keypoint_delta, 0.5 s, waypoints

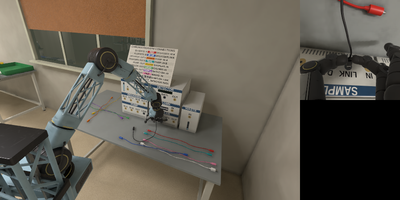R 89 720 1047, 10 91 41, -96 -1 27, 7, tips 0 -17 157, 30 94 177, 0 14 161, -30 94 176. Base. Camera 774, 2 45 89, 100 -4 0

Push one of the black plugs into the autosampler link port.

R500501511493499503506500499t500508495i500500501m500488493r500499500 B499500500
